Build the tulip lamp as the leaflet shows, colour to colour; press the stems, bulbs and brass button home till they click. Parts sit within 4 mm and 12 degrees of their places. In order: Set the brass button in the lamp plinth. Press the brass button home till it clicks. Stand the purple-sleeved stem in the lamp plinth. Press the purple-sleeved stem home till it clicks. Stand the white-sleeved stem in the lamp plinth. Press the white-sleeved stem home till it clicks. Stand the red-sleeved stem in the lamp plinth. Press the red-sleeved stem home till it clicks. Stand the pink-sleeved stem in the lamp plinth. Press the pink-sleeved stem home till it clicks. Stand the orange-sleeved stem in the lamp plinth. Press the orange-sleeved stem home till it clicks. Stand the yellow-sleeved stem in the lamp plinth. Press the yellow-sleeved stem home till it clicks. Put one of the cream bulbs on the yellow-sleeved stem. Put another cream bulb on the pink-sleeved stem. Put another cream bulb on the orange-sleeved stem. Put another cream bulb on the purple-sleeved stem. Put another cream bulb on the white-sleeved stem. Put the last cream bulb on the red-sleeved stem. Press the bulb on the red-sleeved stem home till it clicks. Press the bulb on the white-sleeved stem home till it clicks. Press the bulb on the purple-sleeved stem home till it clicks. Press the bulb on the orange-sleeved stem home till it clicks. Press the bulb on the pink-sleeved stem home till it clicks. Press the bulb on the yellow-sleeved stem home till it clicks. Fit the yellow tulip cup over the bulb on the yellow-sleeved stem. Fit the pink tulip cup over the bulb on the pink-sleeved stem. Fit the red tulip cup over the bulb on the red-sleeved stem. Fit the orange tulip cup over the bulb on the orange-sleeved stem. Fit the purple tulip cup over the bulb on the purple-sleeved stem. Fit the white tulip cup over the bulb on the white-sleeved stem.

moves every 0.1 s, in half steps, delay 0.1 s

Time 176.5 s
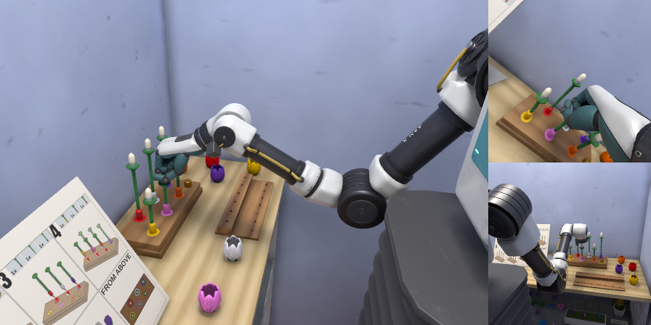C529 R459615433470595503405470508000t535565602i520542563m505539563r490538559l478537555e565605404

R500472480500488500500
R494478458499482502500
R490488436499480502500
R487500423500476500500
R487510426500476500500
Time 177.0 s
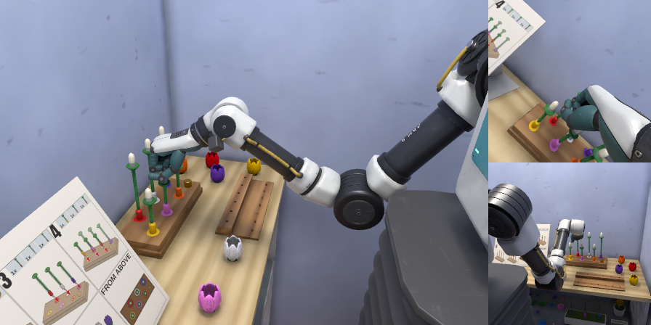C529 R457611424469595498405469496000t535565602i520542563m505540564r490538559l478537555e563604401

R489518447500480500500
R494522471500486500500
R498522486500492500500
R501518496
R502514497
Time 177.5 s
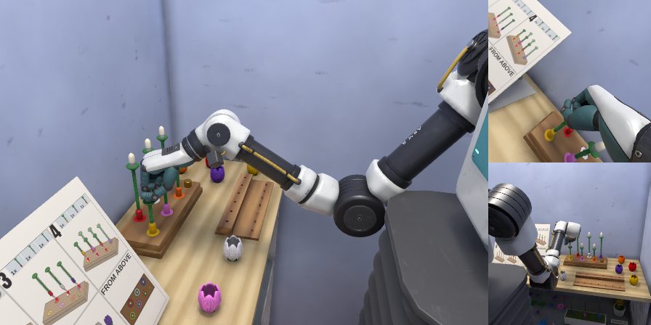C529 R455617414470595495406469484000t535565602i520542563m505540564r490538559l478537555e561604396

R502510497
R502506497
hold
hold
R504522498
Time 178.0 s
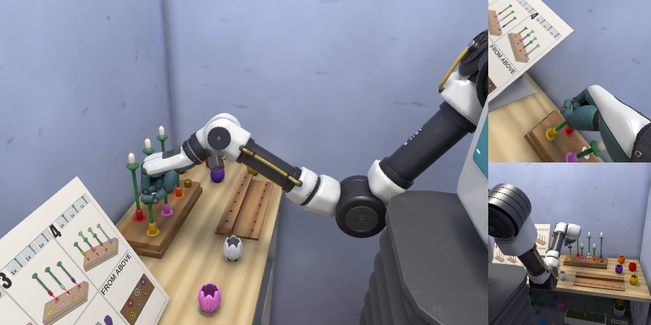C529 R455617414469595495406469484000t535565602i520542563m505540564r490538559l478537555e562604396

R506538499
R508554499
R508562499
R505550496m500499500
R502532497
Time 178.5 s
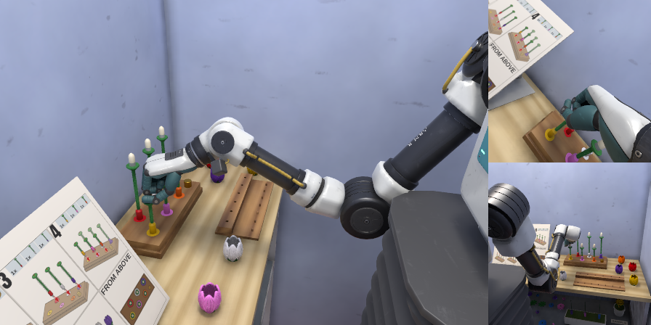C529 R455618414465594496408465484000t535565602i520542563m505542564r490538559l478537555e563605396

R500516497
R500504497m500498499
R501502496m500498500
hold
hold
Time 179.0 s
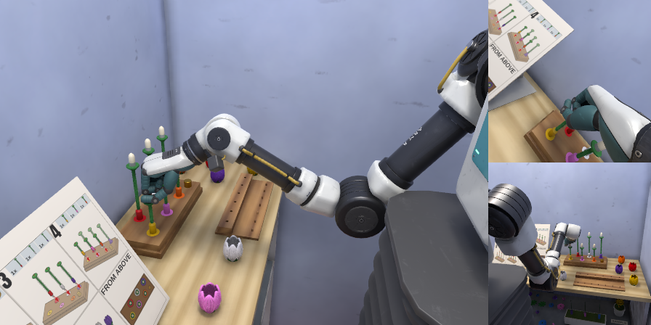C529 R455618414469595495406469484000t535565602i520542563m505540563r490538559l478537555e562604396

hold
R502496497
R502488497
R502478497
R503468500m500501500
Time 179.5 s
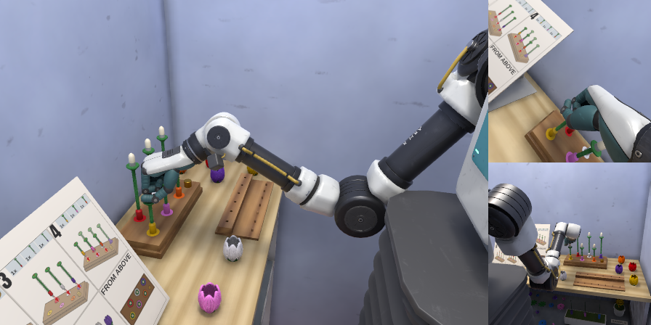C529 R455617414470595495406469484000t535565602i520542563m505539564r490538559l478537555e562604396

R506466505500500503500
R514468515500498507500
R530484537500498510500
R545498560500498510500
R556512579498498509500
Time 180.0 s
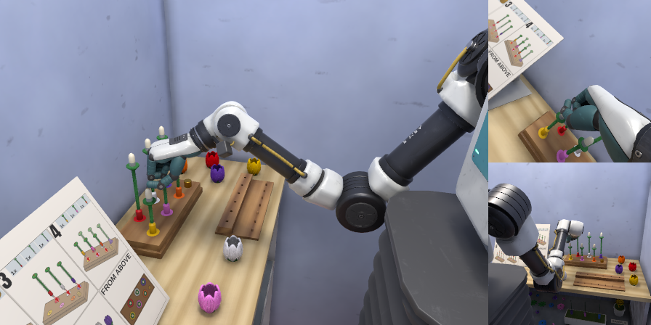C529 R459611419465594494408465483000t535565602i520542563m505540564r490538559l478537555e564605400

R560518587498498509500
R561524589498498509500
R561524589500496510500
R562524588498498509500
R562524588500498507500
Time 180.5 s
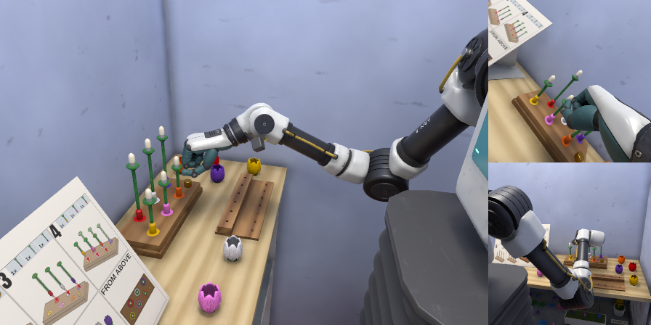C529 R473617442458591493411458481000t535565602i520542563m505540564r490538559l478537555e585604427

R558522583500500507500
R553520574500500507500
R540514554
R525508533500500503500
R511502515
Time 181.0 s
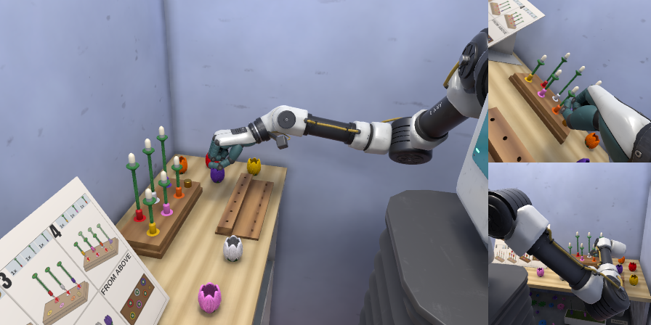C529 R486622461453588492414453481000t535565602i520542563m505540564r490538559l478537555e604592447

R503500502
hold
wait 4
R498498496
hold
hold
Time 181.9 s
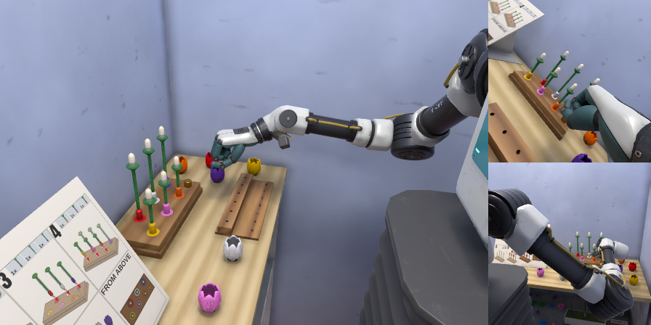C529 R486623462453588492414453481000t535565602i520542563m505540564r490538559l478537555e606590448

hold
Rt500498502i500497504m500500501
Rt499486513i500492524m500498513
Rt494461524i501512553m500510541r500500502l501501500
Rt490440521i504551558m500541557r500501505l501501502
Rt484441509i505570538m501565546l501501503
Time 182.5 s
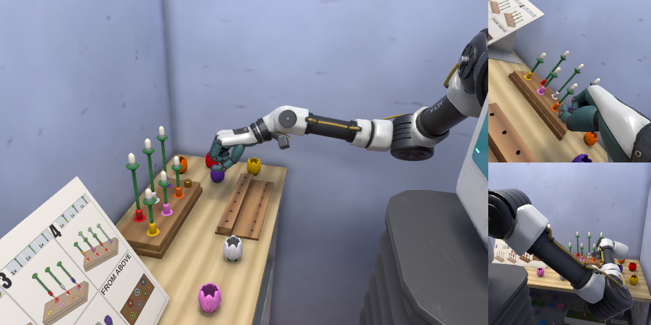C529 R486623462453588492414453481000t535550615i520534587m505538580r490538559l478537555e605590448

Rt486457498i502551509m501557521
Rt489478496i500522498r500500502
Ri500508498m500511499r500501502l500500501
Rl500501501
hold
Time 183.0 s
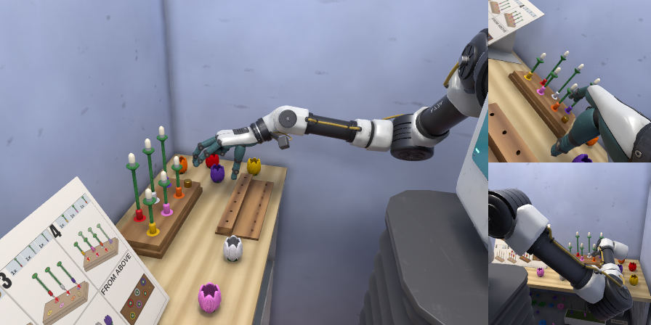C529 R486623462453588492414453481096t516488623i524603625m506605625r490539564l479538558e605590448

R502496501t500509501i500487501m500490500r500501501l500501501
R507496510501504498500t500516501i500485501m500488500
R518498526502510494500i500487500m500488500
R531498545504518488500t500506500i500496500m500495500
R542500561505524484500t500503500i500498500m500495500
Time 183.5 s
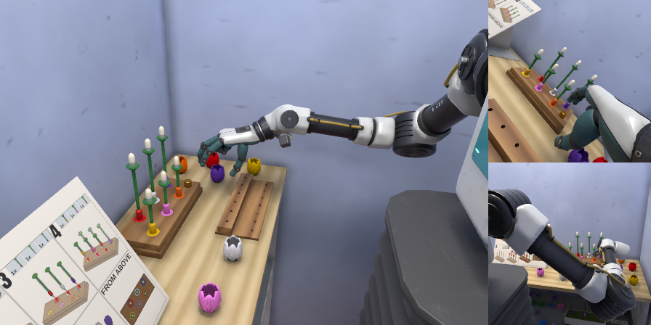C529 R489623466455589495412455485075t515503624i524591625m506594625r490540566l478539559e607589449

R549500571507528480500
R552502578508530479500
R554500579508532479500
R552502578507532480500
R552504575507532480500
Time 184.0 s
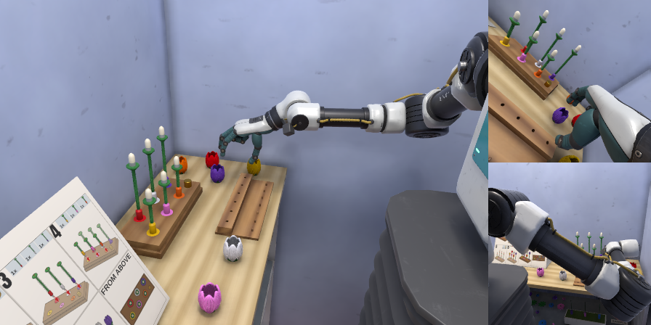C529 R502624486472595509404471506071t515504624i524589625m506590625r490540566l478539559e614580456

R548510570507532480500
R540518557509530482500
R529524539508526486500
R516526519504518491500
R504520505502510494500
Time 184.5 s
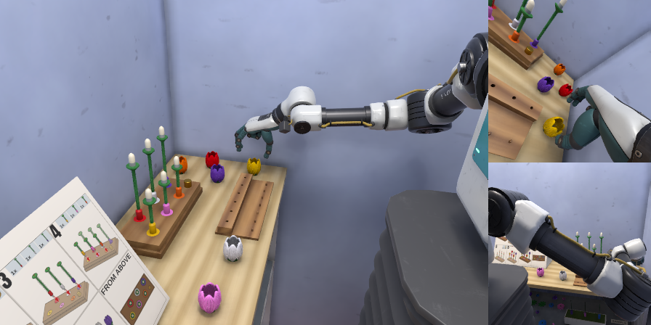C529 R512629501490597520406484529071t515504624i524589625m506590625r490540566l478539559e616577457

R498508499502504497500
hold
hold
hold
R501510498t500506500i500495500m500495500
R502524501
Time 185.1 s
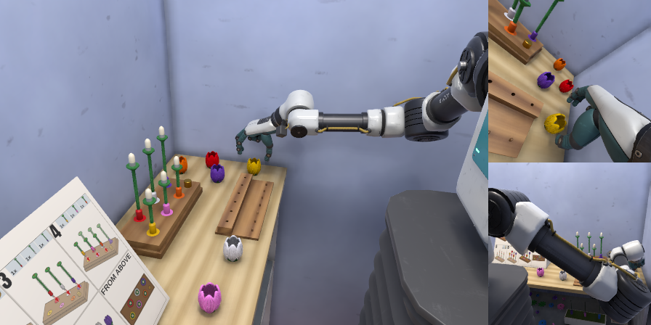C529 R513631502492597521406486532071t515504624i524589625m506590625r490540566l478539559e614581455

R502532501i500495500m500495500
R500532500i500499500m500499500
R501530498t500504500i500498500m500498500r500500498l501500499
R500524497t500502500r500500499l501500500
R500512497t500503500i500498500m500498500r500500498l501500499
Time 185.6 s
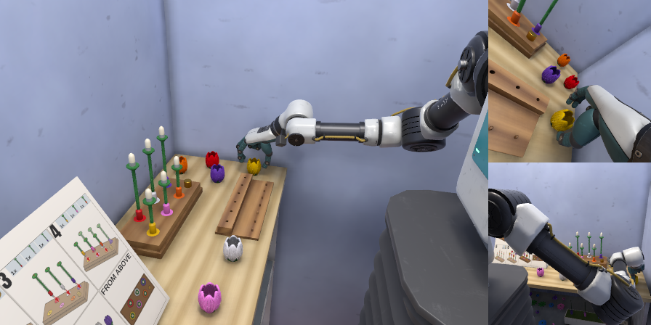C529 R513639502492598521406486532059t515510624i524584625m506585625r490540566l478539559e612587451

R500504497t500499500i500499500r500500501l500500501
R501500498
hold
hold
hold
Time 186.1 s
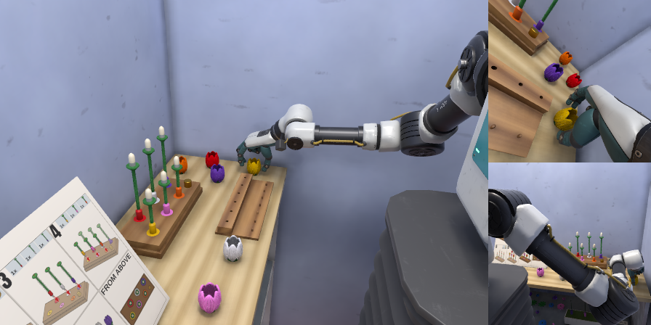C529 R513641502492597521406486532057t515511624i524582625m506583625r490540566l479539560e611588449

Rt500511500i500488500m500488500
Rt500504500i500498500m500498500r500500499l500500499
Rt500503500i500497500m500497500r499500500l500499500
Rt500503500i500495500m500495500l501500500
Ri500495500m500495500r500500501
Ri500495500m500495500
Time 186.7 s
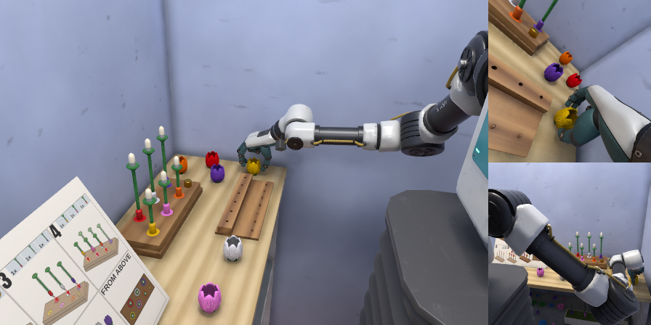C529 R513641502492597521406486532045t515517624i524576625m506577625r490540566l479539560e611588449

Rt500501500i500499500m500499500
Rt500503499i499498499m500498499r500500498l500500499
R500492497r500500497l500500498
R500486497t500504500i500497500l500500497
R501478498t500504500i500498500r500500497
R501472498r500501498l500501498
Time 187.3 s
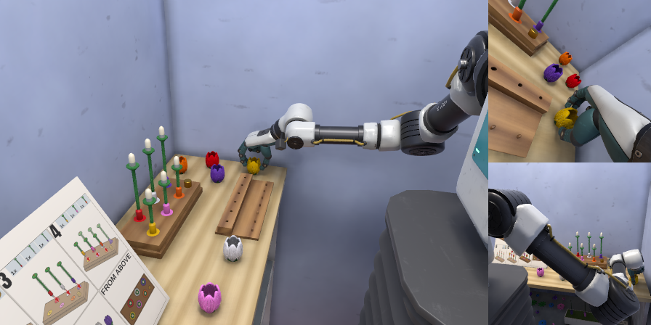C529 R513640502492597521406486532039t515519624i523573625m506573625r490540564l479539558e611588450

R498462496500498500500
R494452491500492500500
R483442475501486498500
R467438451501482498500
R449438430500480500500
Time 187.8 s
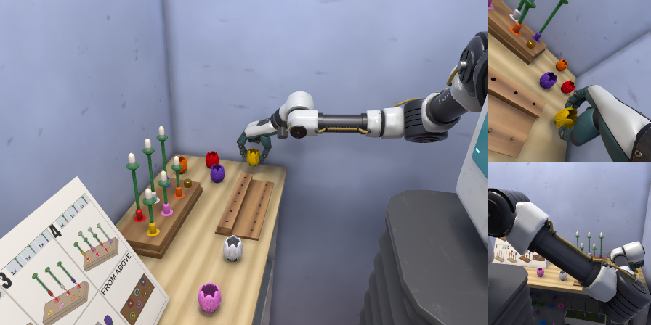C529 R512631501492597521405486527038t515519624i524572625m506572625r490541562l479540556e614581455

R440442419500480500500
R437448414500480500500
R438454412500482500500
R436456411497482500500
R436458411497482500500
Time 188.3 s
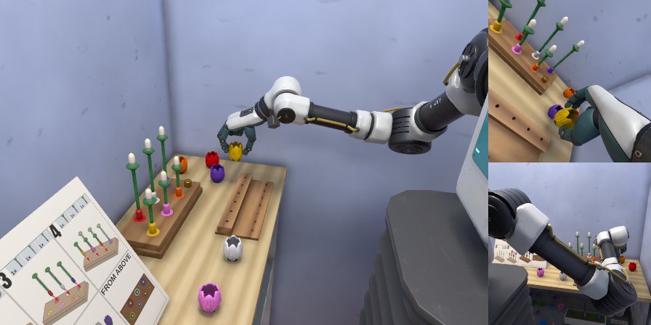C529 R497617481488597520402486510038t515520624i524572625m506572625r490541562l479540556e603589449

R438458409500480500500
R436458408500482500500
R438458409500482500500
R438460409499482502500
R439460408499482502500
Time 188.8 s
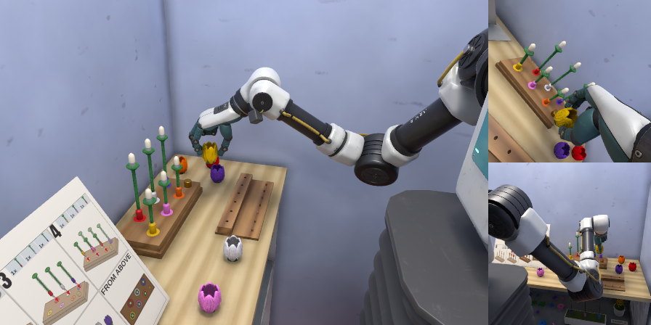C529 R481607458485598516401486494038t515520624i524572625m506572625r490541562l479540556e580599432

R439462411500482500500i500498500m500498500
R439460408500482500500
R439462408500480500500
R440466406502480501500t500504499
R440472406502478501500
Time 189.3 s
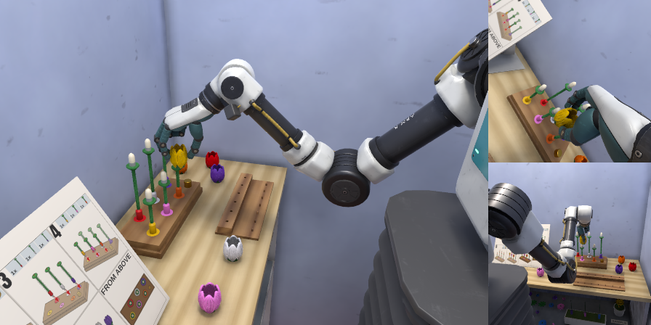C529 R465598435483598513403486478037t515520624i524572625m506572625r490541562l479540556e557598411

R448484415500478500500
R460498433500480500500
R475514459500484500500
R490524480499488502500
R498522493499492502500
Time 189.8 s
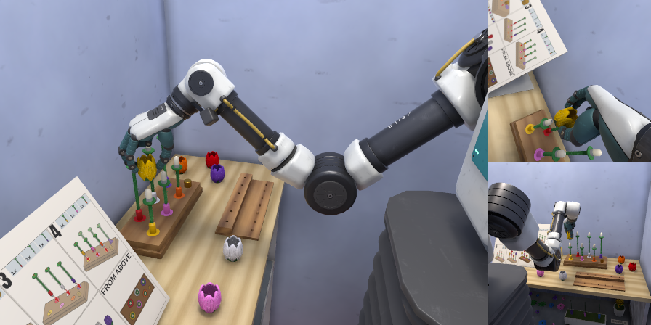C529 R453597417481598511409486462036t515521624i524572625m506572625r490541562l479540556e546592397

hold
hold
hold
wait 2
R504496498
hold
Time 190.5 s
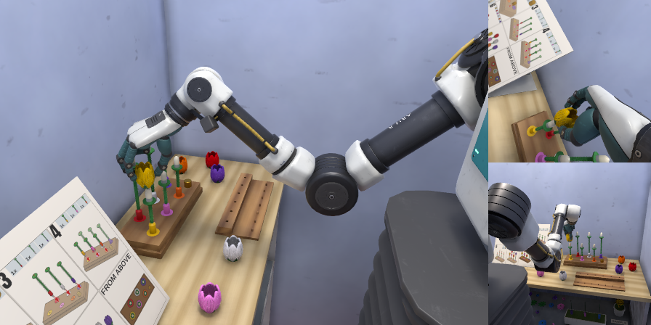C529 R452600416480597510410485458036t515521624i524572625m506572625r490541562l479540556e547593398

hold
hold
R504504498
R506514499
R504520501
R501522498
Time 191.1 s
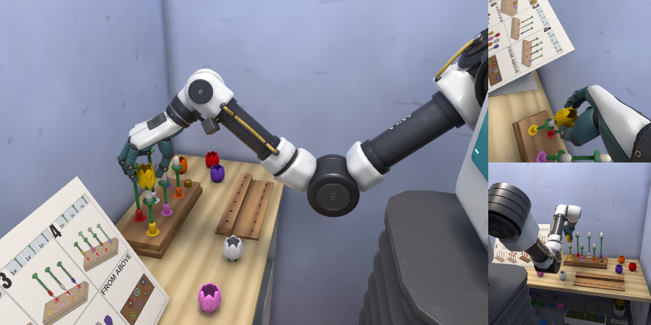C529 R453602416480597510410486458036t515521624i524572625m506572625r490541562l479540556e548594398

R501524498
R502524497
R501518498
R502514497
R501510498
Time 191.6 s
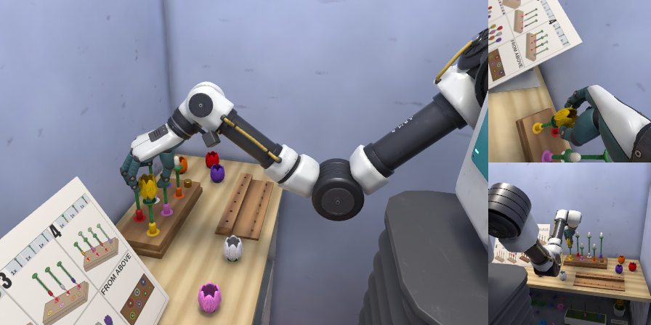C529 R453608416480597510410485458036t515521624i524572625m506572625r490541562l479540556e550596398

R502506497
R501502498
hold
hold
hold
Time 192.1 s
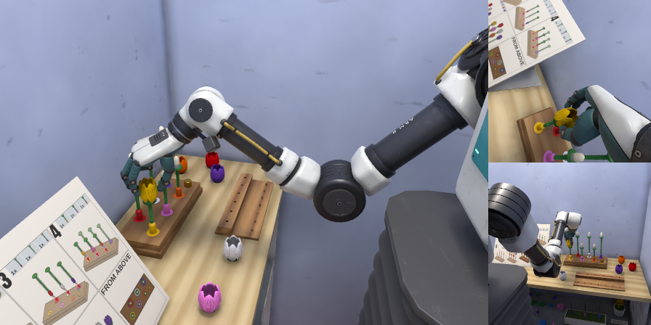C529 R453610416480597510410485458036t515521624i524571625m506572625r490541562l479540556e551597398

Rt500501500m500499500
R502496497t500499500i500500501m500499500
Rt500498500i500502500m500502500
Rt500496500i500505500m500505500
Rt500490500i500512499m500512500r500500501l500500501
Rt500485501i500516500m500516500r500500502l500500502
Rr500499503
Rt500493500r500500502
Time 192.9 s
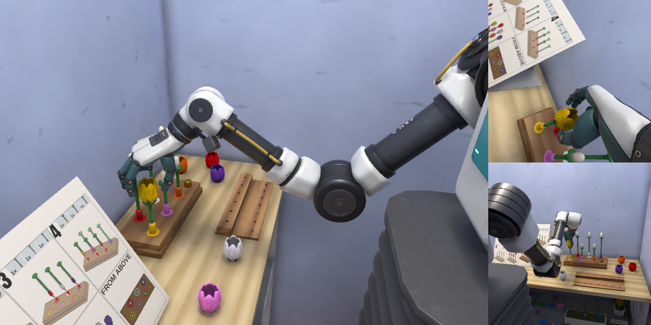C529 R453610416480597510410485459062t515509625i524586626m506586625r490541563l478540557e551597398

Rr500500502l500500501
hold
R501490498
R501476498l500499501
R501460498
R502448497
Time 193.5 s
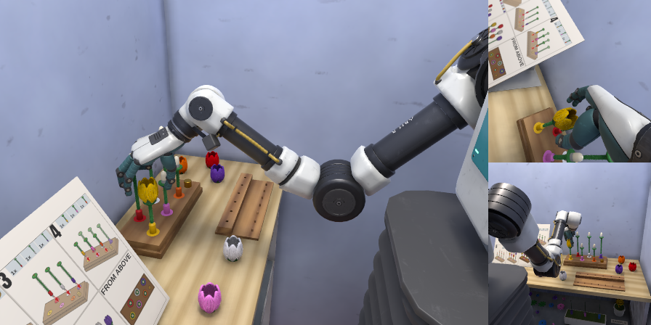C529 R453608416480597510410485458070t515505624i524589626m506589625r490541566l478540559e551596398

R504444495498496499500
R507452490496490499500l501500500
R518470479490484500500
R535494459484478501500
R551516441483474500500
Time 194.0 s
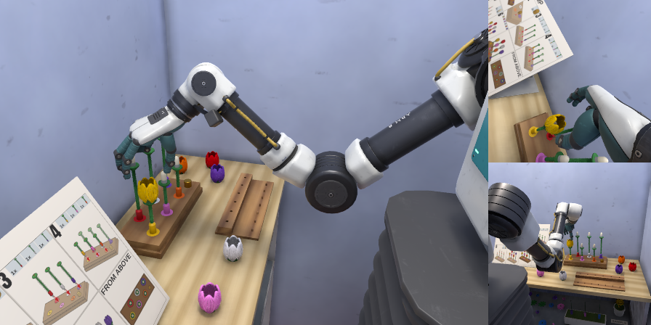C529 R454598414479598505413484454070t515505624i524589626m506589625r490541566l479539559e548593400

R559532429481474499500
R565544421481474499500
R565548421481474499500
R565552421481474499500
R564552423481474499500
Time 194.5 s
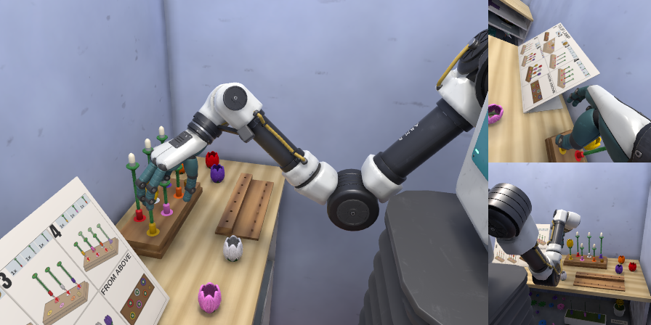C529 R469606397481597485425476438070t515505624i524589626m506589625r490541566l479539559e560603397

R563554425483474500500
R562556426483474500500
R557560430481474499500
R549562440481474499500
R536558457484478498500
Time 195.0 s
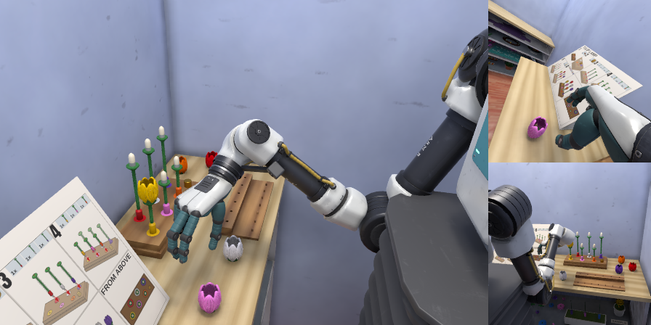C529 R485621378487593467440466427070t515505624i524589626m506589625r490541566l479539559e574610390

R518546479488484499500
R505528494
R501510498497496500500
hold
R501498498500500500500
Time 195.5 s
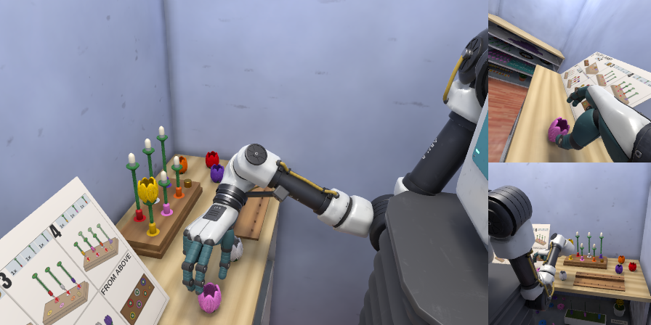C529 R490631372492590457449460424070t515505624i524589626m506589625r490541566l479539559e578612391

hold
R500500497t500503500i500496500m500496500
R500510497t500505500i500499500m500498500
R498522499t500503500i500497500m500497500
R498530499t500504500i500499500m500498500
R498534499t500499500m500499500
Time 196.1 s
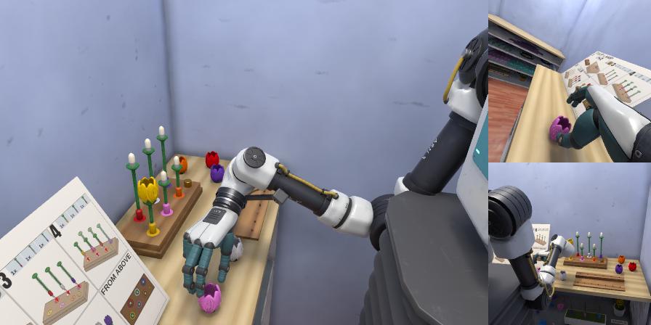C529 R490634372492590457449460424064t515508624i524587626m506587625r490541566l479539559e578612391

R501530498t500499500
R501522498t500499500
R501512498
R500506497
hold
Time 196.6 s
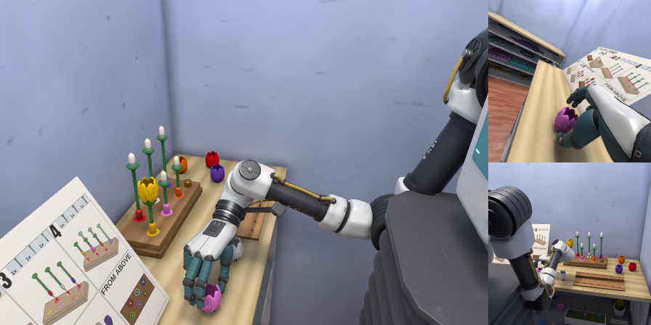C529 R490641372492590457449459424063t515508624i524586626m506586625r490541566l479539559e579612391

hold
R501496498
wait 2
Rt500512500i500489500m500488500
hold
Rt500512500i500489500m500488500
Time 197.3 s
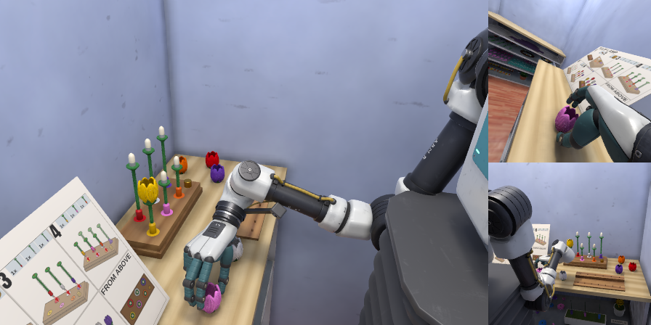C529 R490641372492590457449459424059t515510624i524584626m506584625r490541566l479539559e579612391

Rt500501500i500499500m500499500
Rt500501500i500500499m500500499r500500498l500500499
Rt500504499i500498499m500498499r500500497l500500498
R501494498l500500497
R501486498t500503500r500500498
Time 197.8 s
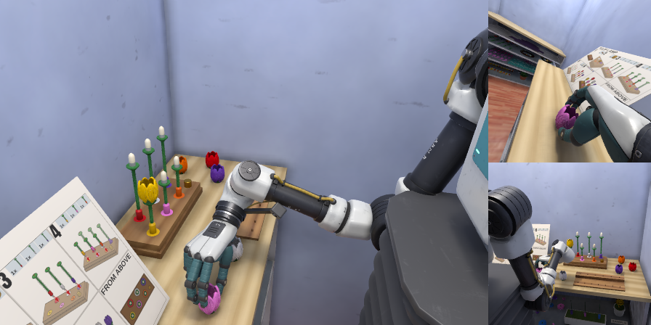C529 R490641372492590457449460424043t515518624i524575625m506576625r490541564l479539558e579612391

R500478497
R500472497
R500464500500504500500t500504499r500500499l500501499
R499454504500512500500
R494444518500522500500
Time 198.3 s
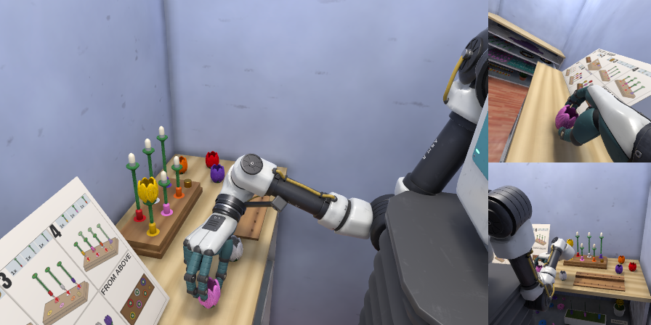C529 R490636372492590457448459424041t515519625i524574625m506575625r490541562l479540556e579612391

R483434540500530500500
R473430560500534500500
R467432575500536500500
R464440580500536500500
R463442584500534500500
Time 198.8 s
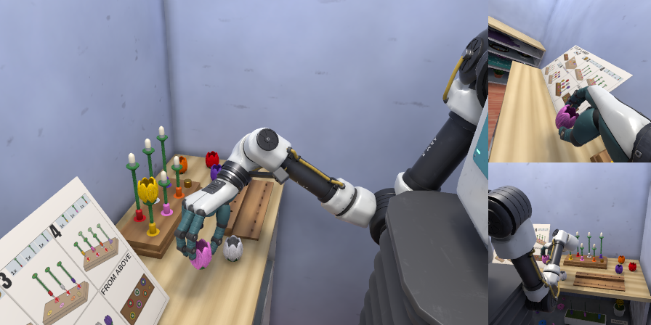C529 R484621384482590461431460440041t515519624i524575625m506575625r490541561l479540555e580612398

R463444584502534501500
R462444586502534501500
R460446585502534501500
R460448585500532500500
R460450585500532500500
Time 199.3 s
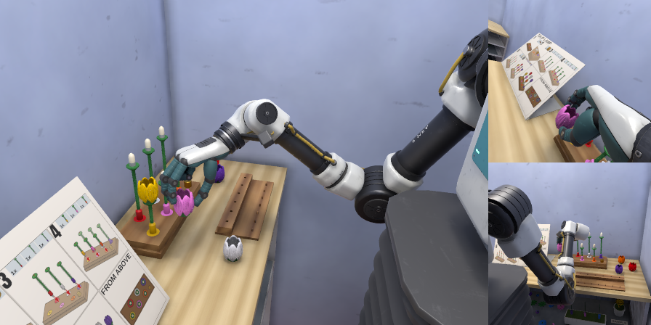C529 R474607407471590468416460463040t515520624i524574625m506575625r490541561l479540555e576607413

R457450585502534501500
R457456582502536501500
R456464577502538501500
R463482564502536501500
R472500544500532500500
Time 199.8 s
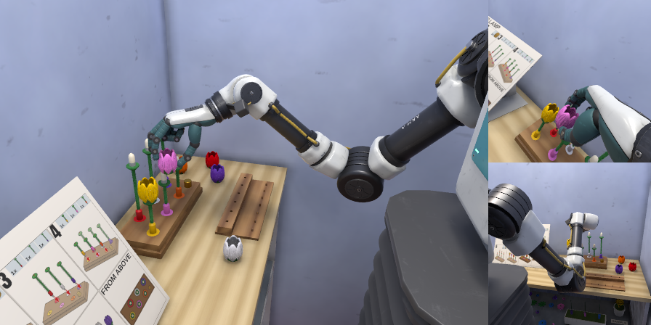C529 R462596429462590478409459490040t515520624i524574625m506575625r490541561l479540555e569601421

R484514525500524500500
R494522508503518500500
R501520498503510500500
hold
R501498498500502500500t501502500m500498500
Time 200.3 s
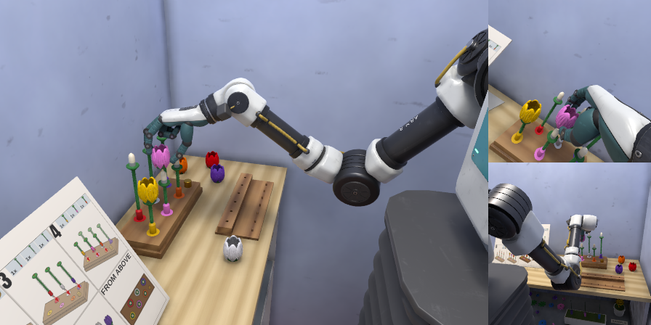C529 R458600436459590486409460507040t515520624i524574625m506574625r490541561l479540555e566601417

Ri499498500
hold
R502498497
R502508497t500503500i500499500
R501518498
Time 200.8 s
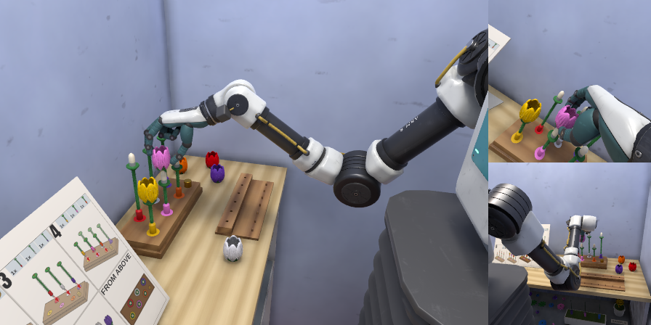C529 R458600436459590487409460508040t516519624i523574625m506574625r490541561l479540555e566601417

R501522498m500498500
R501518498
R501516498
R501516498
hold
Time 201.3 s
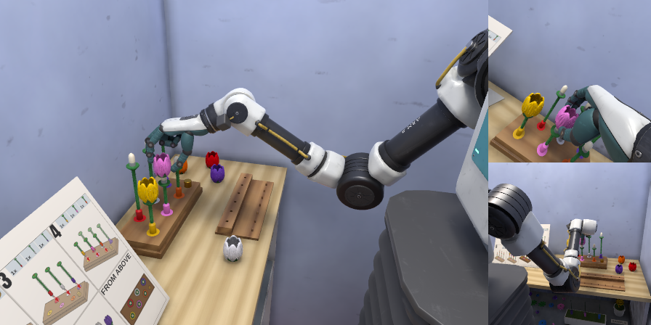C529 R458605437459590487409460508039t516519624i523574625m506573625r490541561l479540555e568603416

hold
Rt499504500
Ri500499500
hold
R501502498t499503499
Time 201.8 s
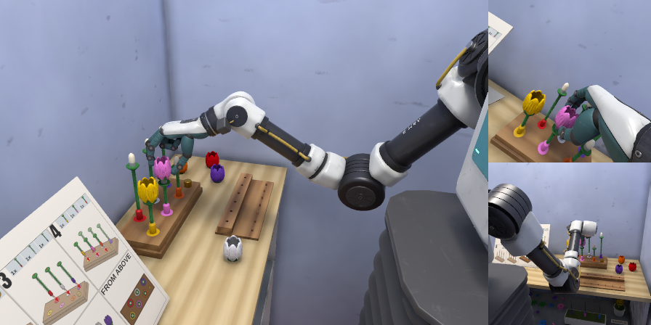C529 R458607437459590487409460508039t515520625i523573625m506573625r490541561l479540555e569603416

R501510498
R501516498
R500516497t500503500
R500510497i500499500m500498499
R502504497
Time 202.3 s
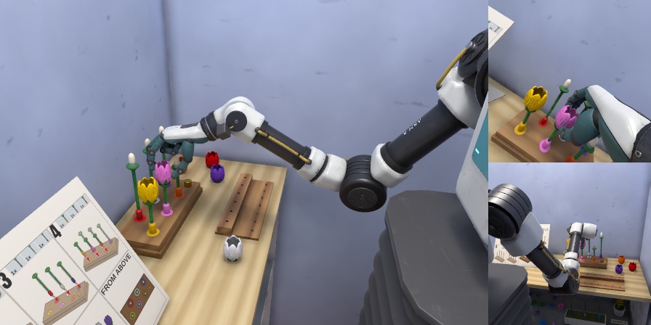C529 R458610437459590486409460508038t515520624i523573625m506573625r490541561l479540555e569603416

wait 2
R498500499
Rm500499500
Rt500501500
R500498497t500499500i500501500m500501500
Rt500496500i500504500m500504500
Rt500494500i500506500m500506500
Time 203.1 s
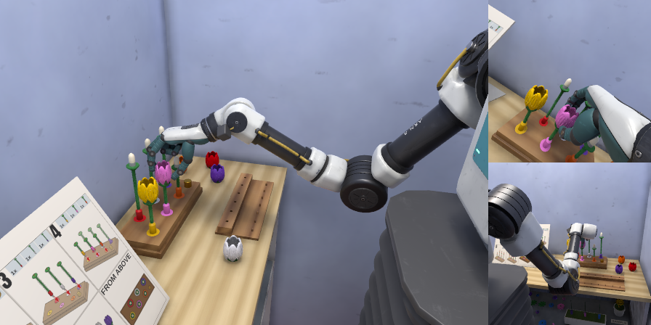C529 R458610437459590487409460508038t516520624i523573625m506572625r490541561l479540555e570604416

Rt500483500i500515500m500516500r500500502l500500502
Rt500486500i500513500
Rm500510500
Rt500497500r500500502l500500502
hold
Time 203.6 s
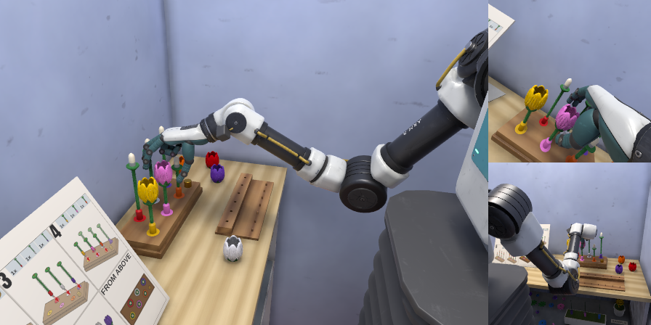C529 R458611437459590487409460508069t515504624i523588625m506589625r491541563l478540557e570604415

R501494498r500500502
R501484498l501499501
R501468498
R502454497
R504446498
